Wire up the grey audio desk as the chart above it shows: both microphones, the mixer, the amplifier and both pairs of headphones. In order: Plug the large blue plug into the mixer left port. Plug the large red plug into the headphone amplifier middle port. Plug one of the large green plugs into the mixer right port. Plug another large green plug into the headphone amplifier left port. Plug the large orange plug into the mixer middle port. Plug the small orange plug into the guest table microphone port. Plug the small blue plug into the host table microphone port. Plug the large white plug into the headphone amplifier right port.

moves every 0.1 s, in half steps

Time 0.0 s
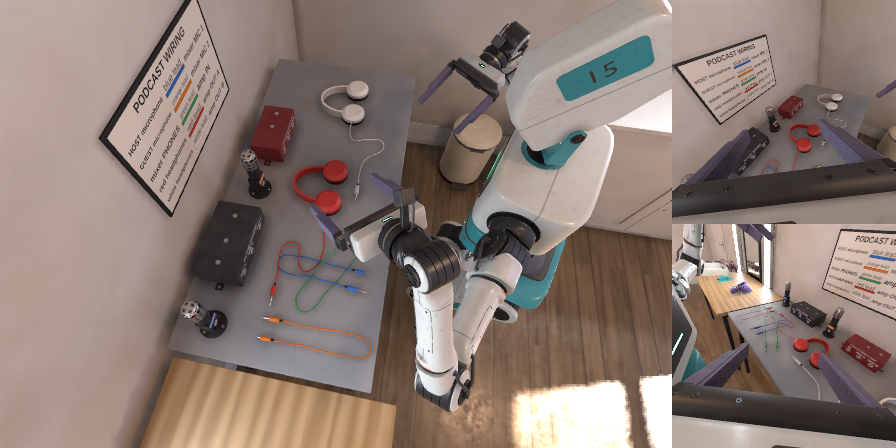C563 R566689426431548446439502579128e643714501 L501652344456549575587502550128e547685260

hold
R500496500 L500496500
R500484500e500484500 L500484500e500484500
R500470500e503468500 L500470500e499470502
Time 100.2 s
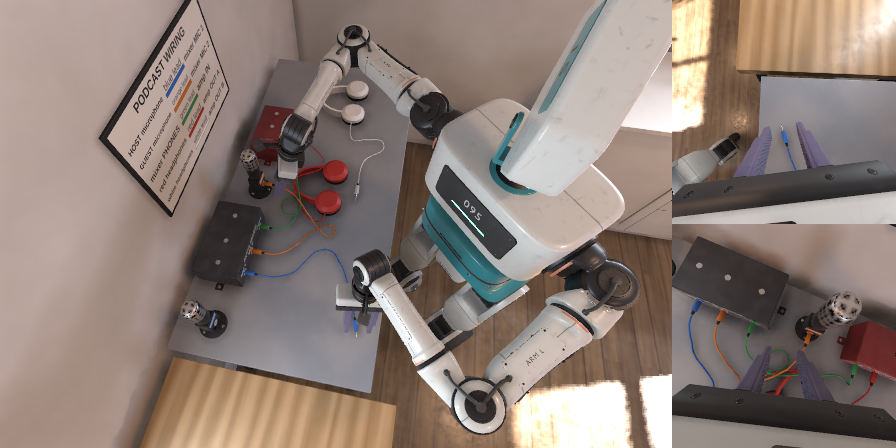C563 R453730396467594500492497600046e509661463 L510740296494595471400494501046e557675250

R534452419504462498500 L495538567484480488500e437494595
R522456418506460499500e454522461 L497544549489484491500e457498576
R506462415504456501500 L498540522494490495500e480500541
R491466416506454502500 L497530500
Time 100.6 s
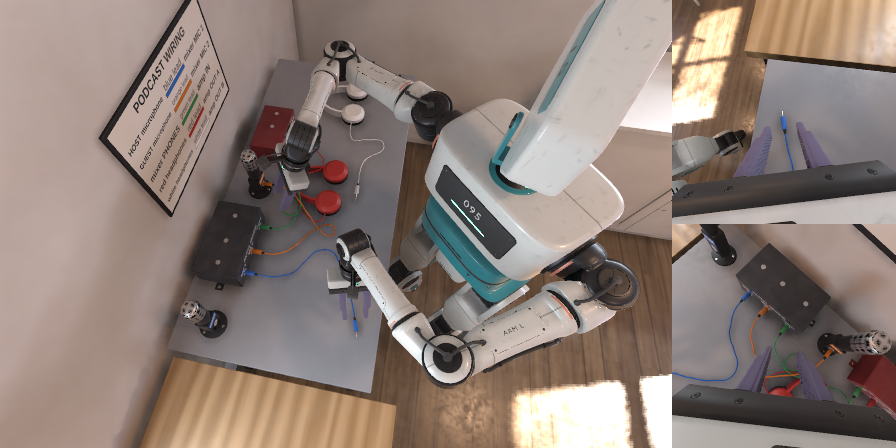C563 R456720378468594494460492591046e500666455 L509748304504593462400500490046e547674267

R486474425506458502500 L501518496
R484478436504466501500
R488484454502474501500
R492490471500484503500
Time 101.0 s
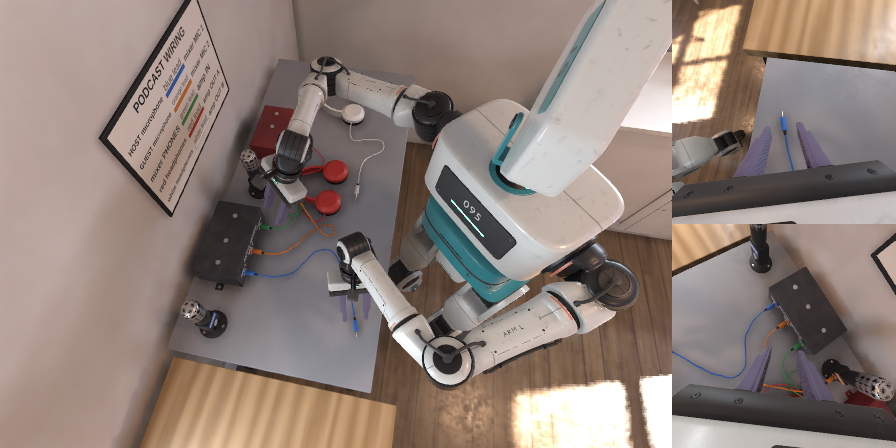C563 R453716365469594489440489579046e491670444 L509750304503593463400500490046e547675267

R497496485500492503500
R499500494
hold
R499500502
hold
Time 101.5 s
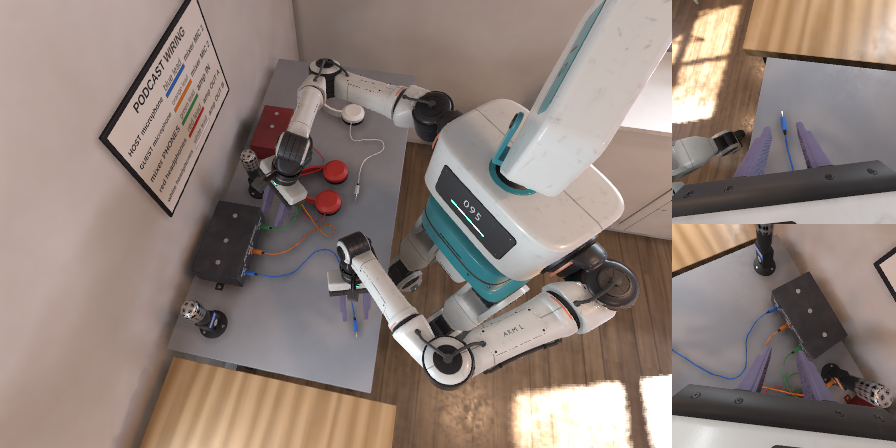C563 R453716364468594489438488577046e490670443 L509750304503593463400500490046e547675267

hold
hold
L498500499
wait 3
L501508498500500500483
L501518496
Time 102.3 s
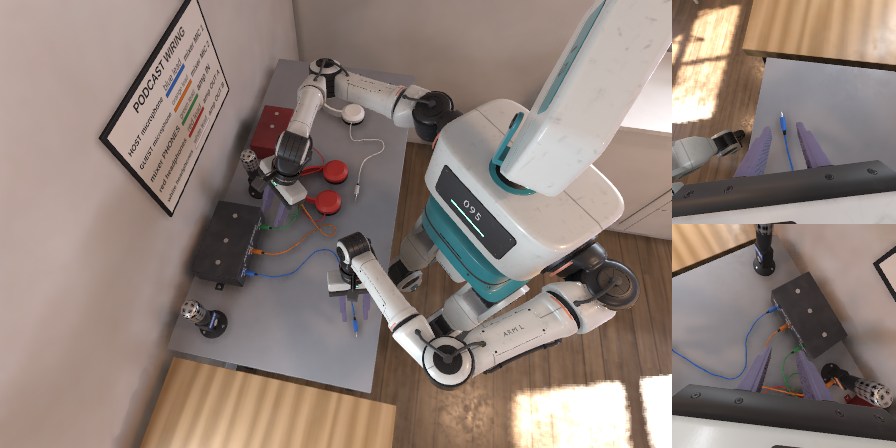C563 R453716364468594489438488578046e490670443 L509750304503593463400500491046e547675267

L502528491501498498500
L503536490
L500534490
L502530491
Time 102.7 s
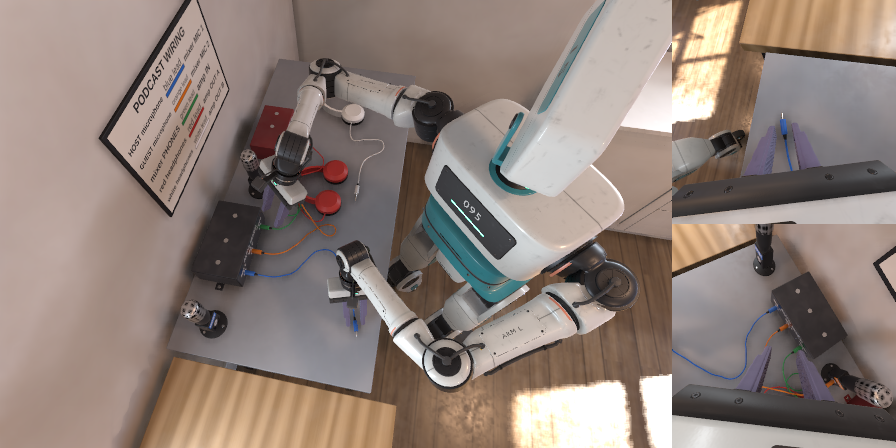C563 R453716364468594489438488578046e490670443 L509757302504593464401501490029e549679266

L502524491
L501516493
hold
hold
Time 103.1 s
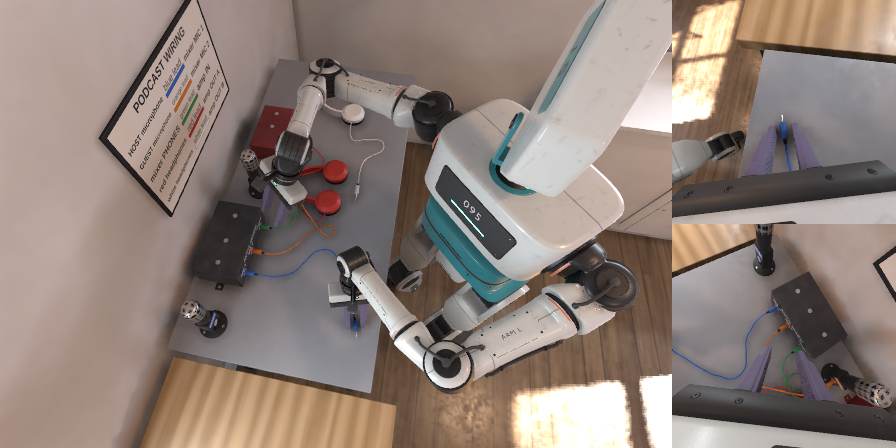C563 R453716364468594489438488578046e490670443 L510761300504593464401501490029e549680265

L500500500500500500471
hold
hold
hold
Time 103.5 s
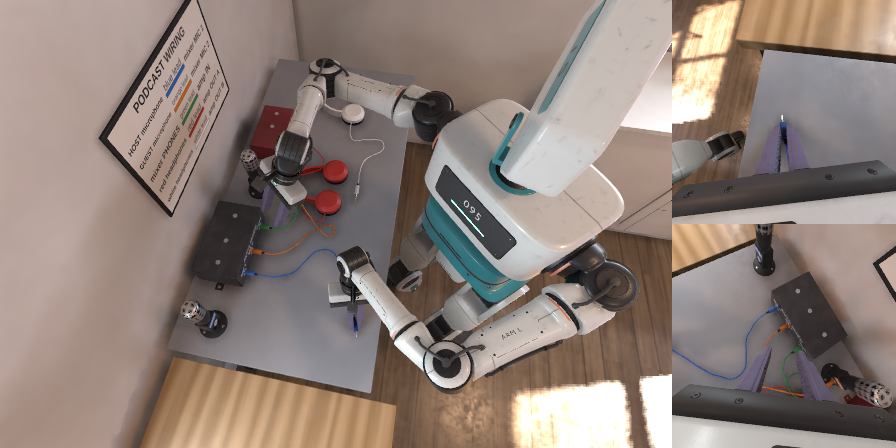C563 R453716364468594489438488578046e490670443 L509761300504593464401501490010e549680265

hold
hold
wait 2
L500482500
L500462497500502500500
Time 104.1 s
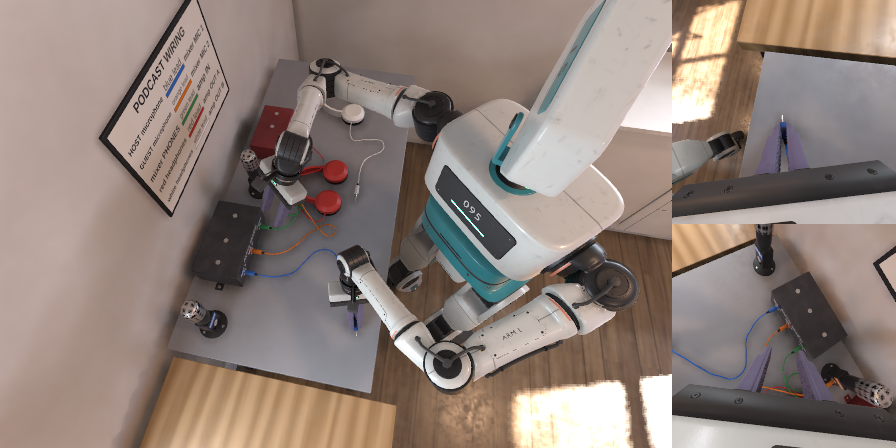C563 R453716364468594489438488578046e490670443 L509758300504593464401500490010e549680265

L501442483502510501500
L502432468506518502500
L504434450510530503500
L506444435512538504500
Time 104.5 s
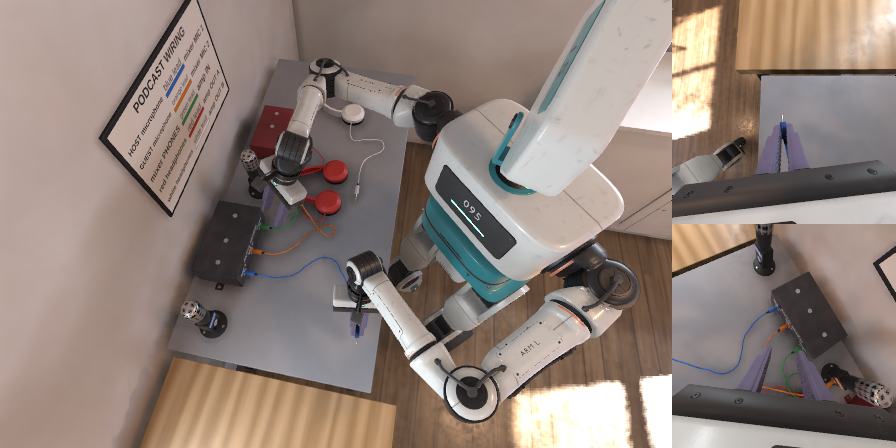C563 R453716364468594489438488578046e490670443 L510744291495595469400497508010e554671254

L506448428511542506500
L506452428509544507500
L504458437507540508500
L504466447504532508500
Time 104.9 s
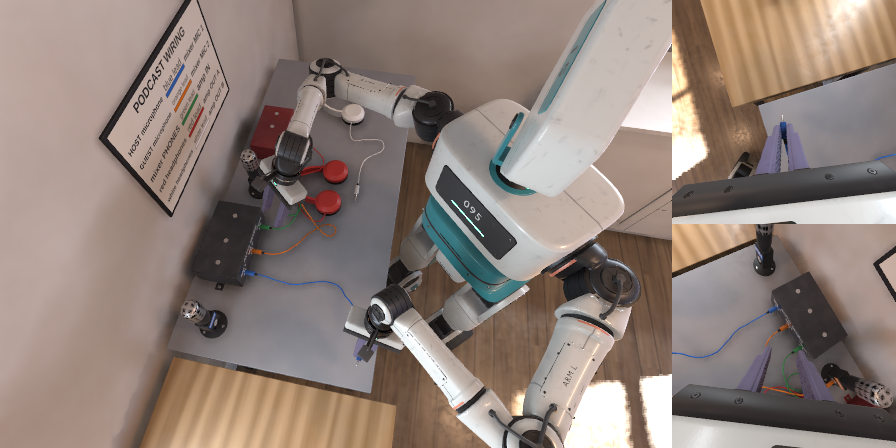C563 R453716364468594489438488577046e490670443 L511734277481596479408490538010e571664235

L503474461502524507500
L503484474500516503500
L502492488
L500498497
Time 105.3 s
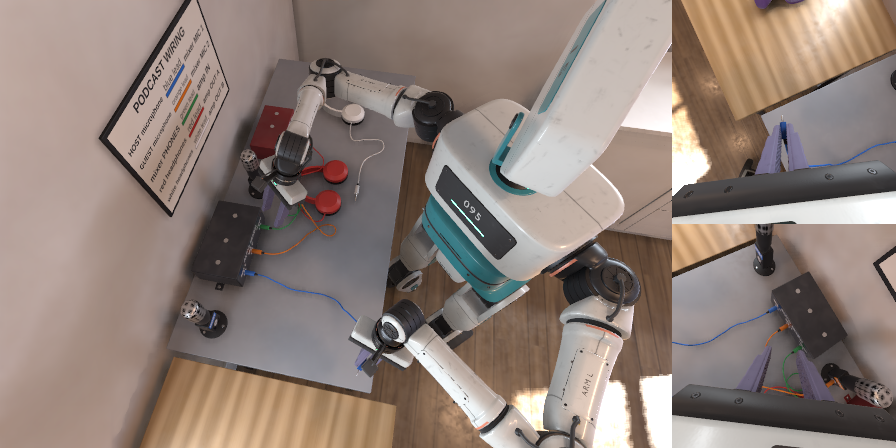C563 R453716364468594489438488578046e490670443 L512731272477595482413488547010e579662230

hold
hold
B500500499
B500500493
B500500483
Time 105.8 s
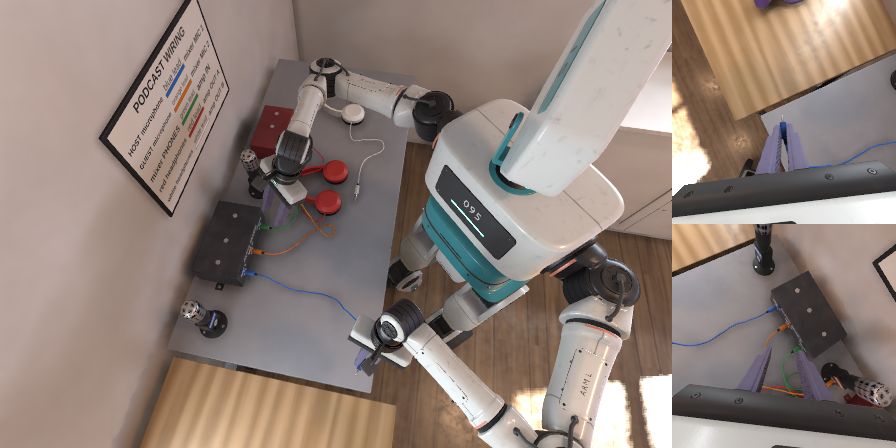C563 R453716365468594489439488578046e491670444 L511731272477595482413488548010e578662230

B500500471
L499500502 B500500460
R500500503 B500500450
L499500502 B500500441
